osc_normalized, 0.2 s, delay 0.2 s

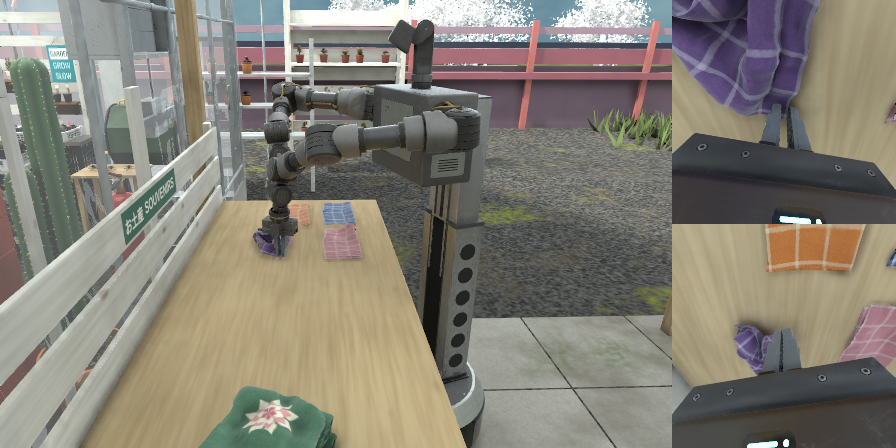R 441 -283 893, 3 10 -99, -100 6 -2, 2. L 502 -82 814, 0 0 -100, -79 61 0, 11. Base. Camera 854 1376 1486, -33 -87 -36, -94 35 0

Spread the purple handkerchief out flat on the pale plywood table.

[0.000, 0.000, 0.000, 0.000, 0.000, 0.000, 1.00, 0.007, -0.004, 0.001, 0.000, 0.000, 0.000, 0.90, 0.000, 0.000, 0.000]
